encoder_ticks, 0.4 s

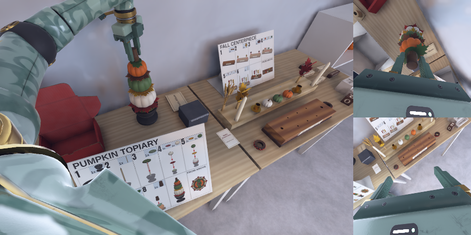R joints 89 61 -76 84 -104 71 -34, 598 -346 1209, 53 36 -76, 57 -82 0, 110. L joints 82 59 -65 67 124 -127 -30, 506 496 1148, 1 0 -100, 99 16 1, 37. Torso joints 444. Base. Head 33 50. Camera 99 42 1477, 54 35 -77, 54 -84 0
3061,2746,1181,3004,866,2861,1663,110,2979,2722,1312,2814,3457,602,1706,37,444,0,0,2048,2423,2616

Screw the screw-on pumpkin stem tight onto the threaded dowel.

3061,2746,1181,3004,866,2862,1663,110,3031,2733,1222,2816,3472,652,2295,37,444,0,0,2048,2423,2616
